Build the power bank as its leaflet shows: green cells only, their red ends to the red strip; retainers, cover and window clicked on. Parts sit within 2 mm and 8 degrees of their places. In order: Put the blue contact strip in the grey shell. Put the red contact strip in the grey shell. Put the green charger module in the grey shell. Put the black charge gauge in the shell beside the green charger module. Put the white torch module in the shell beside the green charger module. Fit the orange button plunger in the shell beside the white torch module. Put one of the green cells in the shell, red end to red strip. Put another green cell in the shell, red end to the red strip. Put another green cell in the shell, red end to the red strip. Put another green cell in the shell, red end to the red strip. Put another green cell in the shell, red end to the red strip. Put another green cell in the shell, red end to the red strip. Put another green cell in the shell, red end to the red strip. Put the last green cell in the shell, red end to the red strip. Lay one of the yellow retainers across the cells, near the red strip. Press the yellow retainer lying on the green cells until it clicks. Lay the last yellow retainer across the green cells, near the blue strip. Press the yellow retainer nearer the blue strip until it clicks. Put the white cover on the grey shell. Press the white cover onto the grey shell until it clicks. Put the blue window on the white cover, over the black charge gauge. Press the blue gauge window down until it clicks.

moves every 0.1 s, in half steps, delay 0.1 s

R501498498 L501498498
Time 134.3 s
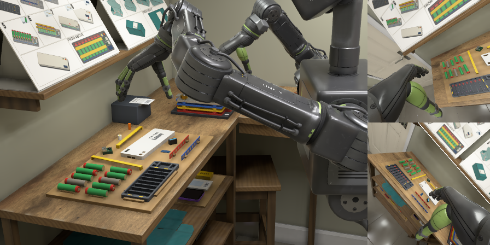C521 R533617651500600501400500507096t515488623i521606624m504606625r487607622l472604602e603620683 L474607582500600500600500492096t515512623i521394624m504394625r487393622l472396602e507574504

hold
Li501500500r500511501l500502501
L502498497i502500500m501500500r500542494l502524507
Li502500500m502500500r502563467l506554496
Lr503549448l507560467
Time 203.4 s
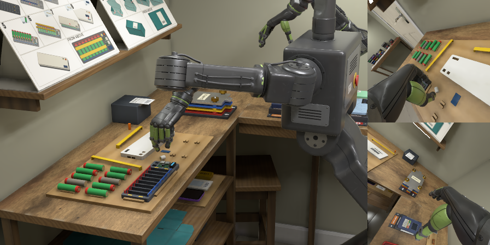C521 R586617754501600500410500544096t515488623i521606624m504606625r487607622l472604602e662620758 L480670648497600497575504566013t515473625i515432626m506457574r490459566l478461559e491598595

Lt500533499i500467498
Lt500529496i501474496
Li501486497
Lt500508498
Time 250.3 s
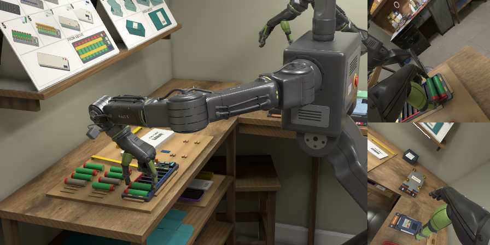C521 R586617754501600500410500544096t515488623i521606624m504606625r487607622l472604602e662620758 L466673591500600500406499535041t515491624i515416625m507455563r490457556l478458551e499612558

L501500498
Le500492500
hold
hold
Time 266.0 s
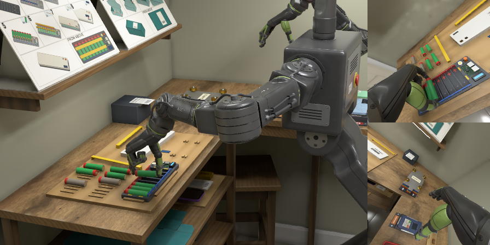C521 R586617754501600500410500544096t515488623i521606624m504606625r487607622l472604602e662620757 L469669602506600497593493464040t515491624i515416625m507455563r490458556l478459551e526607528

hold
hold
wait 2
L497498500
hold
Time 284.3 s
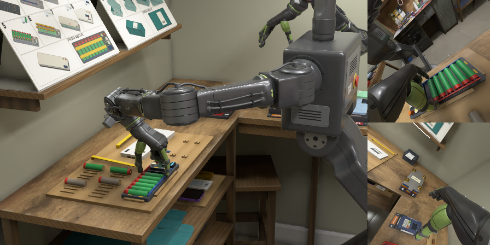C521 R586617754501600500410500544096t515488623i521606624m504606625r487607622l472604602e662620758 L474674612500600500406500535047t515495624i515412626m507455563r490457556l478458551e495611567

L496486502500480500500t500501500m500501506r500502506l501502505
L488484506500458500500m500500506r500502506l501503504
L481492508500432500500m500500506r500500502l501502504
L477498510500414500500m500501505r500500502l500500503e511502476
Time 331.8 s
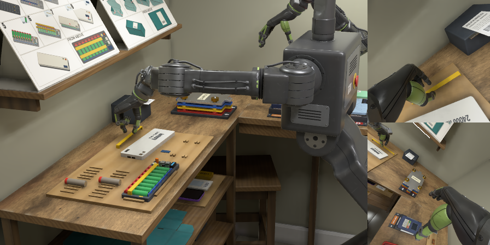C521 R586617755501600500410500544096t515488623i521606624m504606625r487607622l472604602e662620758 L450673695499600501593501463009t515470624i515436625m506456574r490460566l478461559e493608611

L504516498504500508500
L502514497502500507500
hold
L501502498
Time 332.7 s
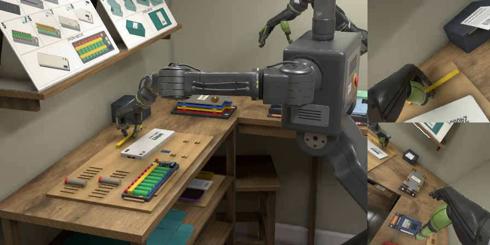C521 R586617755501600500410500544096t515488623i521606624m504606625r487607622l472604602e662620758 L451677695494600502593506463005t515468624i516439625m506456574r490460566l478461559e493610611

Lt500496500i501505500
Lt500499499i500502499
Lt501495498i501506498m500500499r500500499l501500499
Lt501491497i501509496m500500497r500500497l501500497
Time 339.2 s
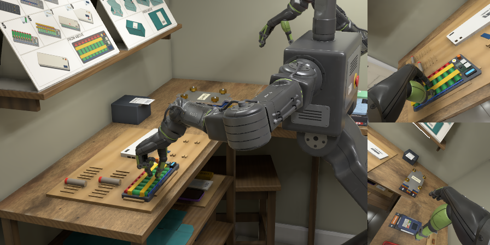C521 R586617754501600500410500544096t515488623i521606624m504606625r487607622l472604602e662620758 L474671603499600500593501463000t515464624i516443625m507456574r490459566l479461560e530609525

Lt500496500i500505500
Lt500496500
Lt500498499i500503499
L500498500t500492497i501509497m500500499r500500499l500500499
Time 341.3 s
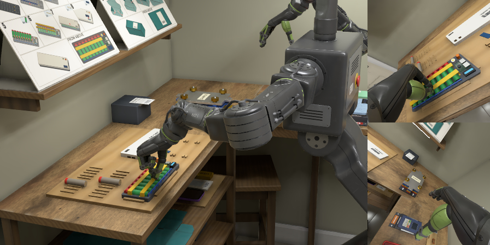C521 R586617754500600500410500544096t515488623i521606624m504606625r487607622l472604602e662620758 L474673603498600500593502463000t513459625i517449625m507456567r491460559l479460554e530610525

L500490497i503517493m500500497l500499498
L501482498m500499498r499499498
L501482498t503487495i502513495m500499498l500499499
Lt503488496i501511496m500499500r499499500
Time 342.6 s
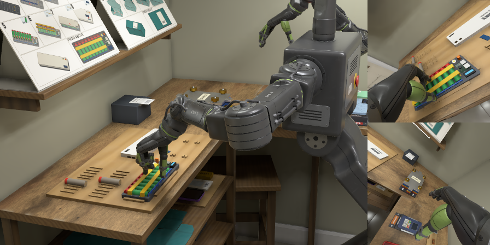C521 R586617754500600500410500544096t515488623i521606624m504606625r487607622l472604602e662620758 L475670603499600500593501463044t513487628i520414629m507442612r490458560l478460554e531609525

Lt502519496i503491498m500467505r500502504l500500503
Li502493498m499486500r500501503
Ll501500502
Lt500501500
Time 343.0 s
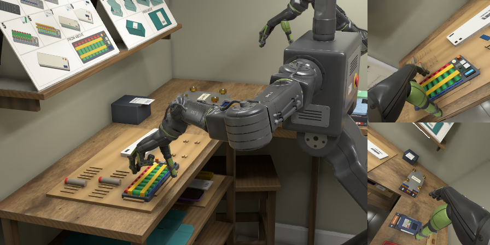C521 R586617754501600500410500544096t515488623i521606624m504606625r487607622l472604602e662620758 L475670603499600500593501463096t515512623i523396625m507395626r490460565l478460558e531609525

L498498506t500494501i500504500m500504499l501501501
L497498523t500495501i500505501
L494500548500502500500t500495501m500504499
Re500500500 L490500583t500495502i500502501m500500501e422476556
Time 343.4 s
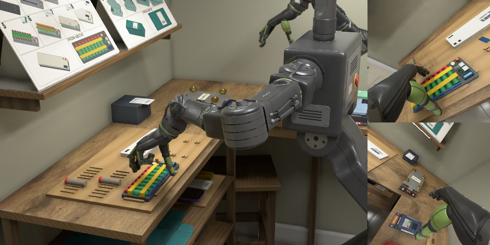C521 R586617754500600500410500544096t515488623i521606624m504606625r487607622l472604602e662620758 L474670606499600500593501463095t515508624i523399625m506398625r490460566l479461559e529609526

L488500609500504500500t500499500i500501500m500501500
L487498620t500497501i500503500m500504500
L489502624500504500500t500492502i500505501m500507500r500500497l500500498
L487498626500504500500t500501500i500498500m500499500r501500500l500500501e422482616
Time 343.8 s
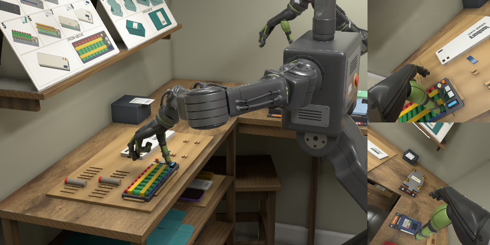C521 R586617754501600500410500544096t515488623i521606624m504606625r487607622l472604602e662620758 L472670630499600500592501461088t515504625i523402626m506401625r490460566l479461559e510604542

L489498624500504500500m500497500r500500501l500500501e435484619
L489498624502504501500i500497499e448494621
L490502623502506501500e461502618
L489512617e472504617
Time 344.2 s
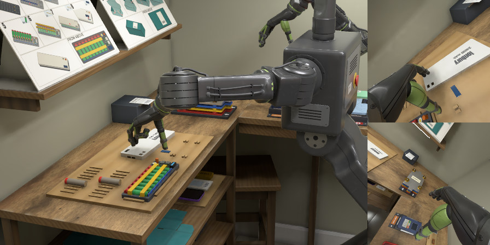C521 R586617754501600500410500544096t515488623i521606624m504606625r487607622l472604602e662620758 L469670657499600500591501458091t515506625i523400625m506400625r490460566l479461560e495601568

L490514603502504501500
L494512574
L496504542502502501500
L496500515
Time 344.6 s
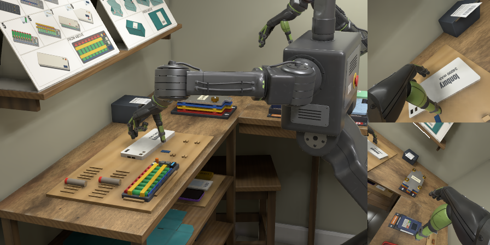C521 R586617755501600500410500544096t515488623i521606624m504606625r487607622l472604602e662620758 L468673677499600500590501456092t515506625i524400625m506400625r490460566l479461560e491603590

hold
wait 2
L501498498
hold
L502498497
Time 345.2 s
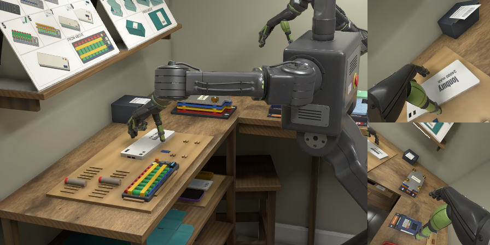C521 R586617755501600500410500544096t515488623i521606624m504606625r487607622l472604602e662620758 L467673678499600501590501456092t515506625i523400625m506400625r490460566l479461560e491604592

hold
L501498496
hold
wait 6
L501506498
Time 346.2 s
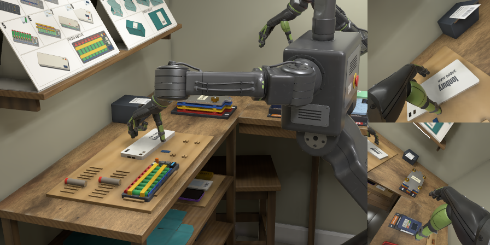C521 R586617755501600500410500544096t515488623i521606624m504606625r487607622l472604602e662620758 L467673678499600501590501455092t515506625i524400625m506400625r490460566l479461560e491604592

L501514498
L501520498
L501518498t500496500i500506500m500505500
L500510497
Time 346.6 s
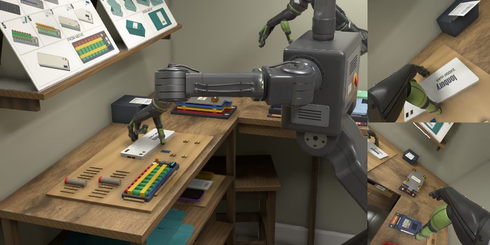C521 R586617755501600500410500544096t515488623i521606624m504606625r487607622l472604602e662620758 L468676678499600501590501455091t515506625i523400625m506400625r490460566l479461560e491605592

L500502497i500505500m500505500
Lt500497499i500505500m500505500
Lt500497500i500506500m500505500
Lt500501500i500501500m500505500
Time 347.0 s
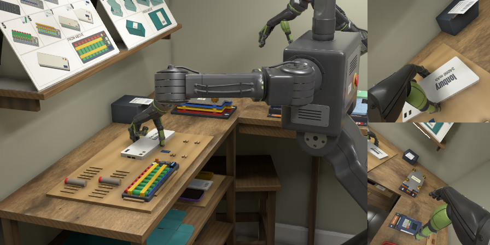C521 R586617755501600500410500544096t515488623i521606624m504606625r487607622l472604602e662620758 L467677678499600501590501455080t515502624i523407625m506407625r490460566l479461560e491606592

Lt500497500i500501500m500501500
Lt500490501i500503501m500501500r500500499l500500499
Lt500486501i500506501m500503500r500500497l501500497
Lt500486501i500507501m500505500
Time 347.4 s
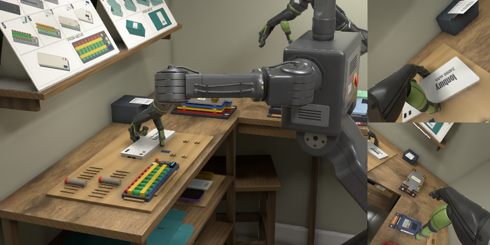C521 R586617755501600500410500544096t515488623i521606624m504606625r487607622l472604602e662620758 L467677678499600501590501455078t515501624i524408625m506407625r490460565l478461559e491606592

L501494496500502500500m500506500r500500497l501499497
L501478488500512500500t501488501r500500497
L503462477501528498500r500500497l500500498
L504460455501554498500i499507500r500500497l500500498e510468420
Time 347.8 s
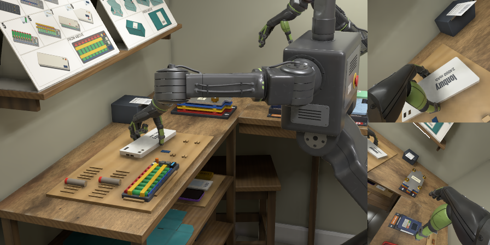C521 R586617755501600500410500544096t515488623i521606624m504606625r487607622l472604602e662620758 L467674677499600500586501450078t515501624i524408626m507408625r490460561l479460556e491605590

L506466439498574499500e518458410
L506480439498574499500r500499497l500499498e521450426
L506492449501564498500e519462449
L504496455501556498500e514488458
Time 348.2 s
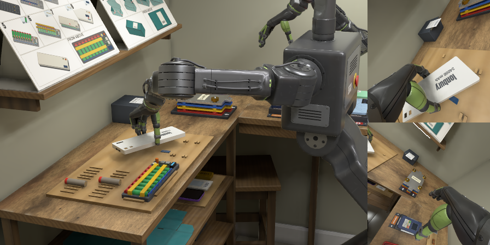C521 R586617754501600500410500544096t515488623i521606624m504606625r487607622l472604602e662620758 L469669665500600500552500415077t515501624i523409625m506408625r490460558l478460553e494597574

L503498457501554498500r500499499l500499498
L502498454500556500500
L503498452500558500500
L503498452500562500500r499499499
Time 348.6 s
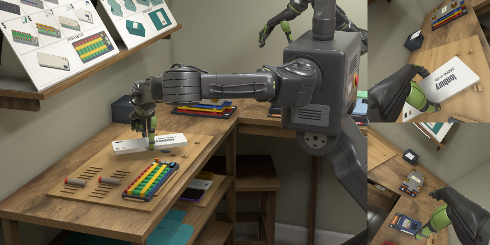C521 R586617754501600500410500544096t515488623i521606624m504606625r487607622l472604602e662620758 L469669656500600500514500401077t515501624i523409625m506408625r490459557l478458551e497599565

L505498444500574500500
L505498434500584500500
L504498428501592498500e497520508
L506500426501596498500e492510521
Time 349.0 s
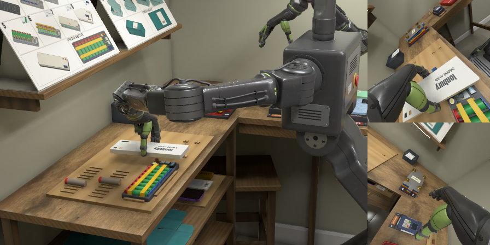C521 R586617754501600500410500544096t515488623i521606624m504606625r487607622l472604602e662620758 L470669643500600500460500408077t515501624i523409625m506408625r490458556l478458551e498607561

L507498425500598500500e489502527
L505498424499598502500e487502528
L505498424499598502500e491496526
L506500422497598500500e492494521
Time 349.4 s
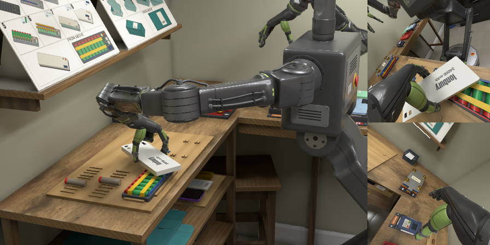C521 R586617754501600500410500544096t515488623i521606624m504606625r487607622l472604602e662620758 L471669627500600501409500458077t515501624i523409625m506408625r490458556l478458551e496608565

L505502424497596500500e495492514
L505504431497590500500
L504504445497568500500
L502502464497544500500
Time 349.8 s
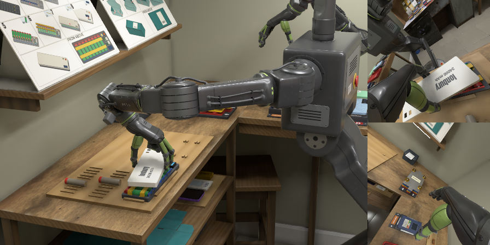C521 R586617754501600500410500544096t515488623i521606624m504606625r487607622l472604602e662620758 L473669612500600501403500523077t515501624i523409625m506408625r490458556l478458551e496607567

L502502481499524502500
L500500493
hold
hold
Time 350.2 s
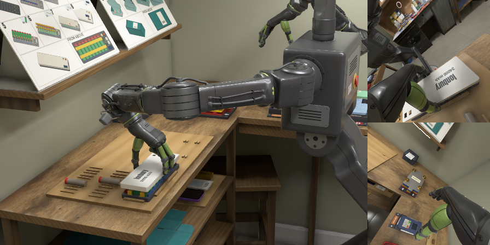C521 R586617754501600500410500544096t515488623i521606624m504606625r487607622l472604602e662620758 L473670609500600501407500537077t515501624i523409625m506408625r490458556l478458551e496607565

hold
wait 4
L501508498
L501518498501498498500
L501518498
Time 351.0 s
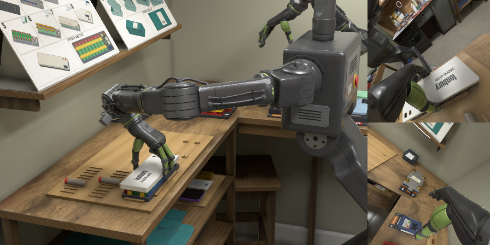C521 R586617754501600500410500544096t515488623i521606624m504606625r487607622l472604602e662620758 L473671609500600501407500537077t515501624i523409625m506408625r490458556l478458551e496607566

L501512498
L501506498
L501504498
hold
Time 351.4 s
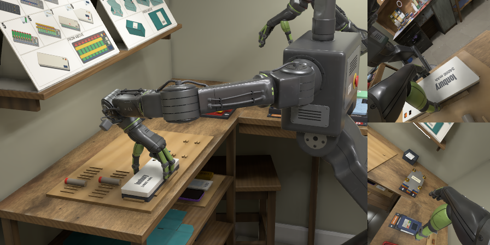C521 R586617754501600500410500544096t515488623i521606624m504606625r487607622l472604602e662620758 L473674609500600501407500536077t515501624i523409625m506408625r490458556l478458551e496609566

hold
L500498500
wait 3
Lt500494501i500503500m500503500
Lt500499500i500501500m500501500
Lt500502500i500498500m500498500
Lt500504500i500496500m500496500
Lt500505500i500493500m500493500r500501502l500501501
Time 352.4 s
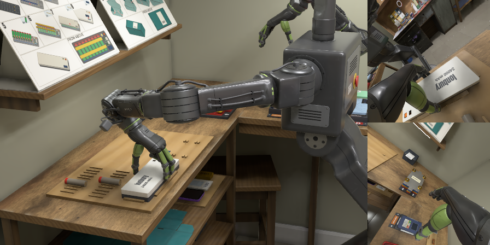C521 R586617754501600500410500544096t515488623i521606624m504606625r487607622l472604602e662620758 L473674609500600501407500536081t515503624i524407625m506407625r490458556l478458551e496609566

Lt500503500r501503503l501503503
Lt500501500m500497500r500501506l501502505
Lt500499500r500500504
L502488497r500501503l500500502
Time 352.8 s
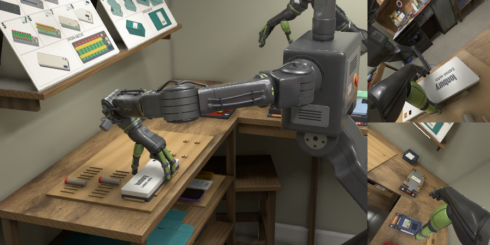C521 R586617754501600500410500544096t515488623i521606624m504606625r487607622l472604602e662620758 L473674609500600501407500536091t515507624i524400625m507401626r490460561l479461555e496609566

L508470496r500500502l500500502
L524464491r500500502e510480477
L547474481499502502500r500500502l501500502e519480459
L555490477r500500502
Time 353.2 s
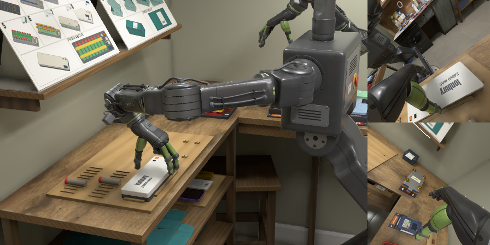C521 R585617754501600500410500544096t515488623i521606624m504606625r487607622l472604602e662620758 L476669608500600501407500536090t515506624i524400625m507401626r490460564l478461557e497607563

L547502481499500502500r500500502l500500502
L526504489
L511504496l500500501
hold
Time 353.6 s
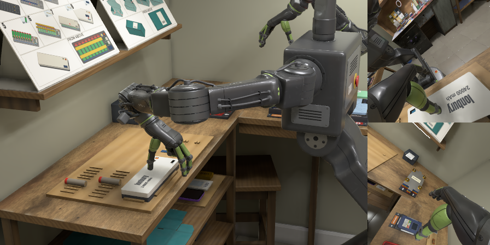C521 R586617754501600500410500544096t515488623i521606624m504606625r487607622l472604602e662620758 L484669604499600500407499537090t515506624i524400625m507401626r490460566l478461559e500606556

hold
L498498499
L498500499
L501504498
L501508498
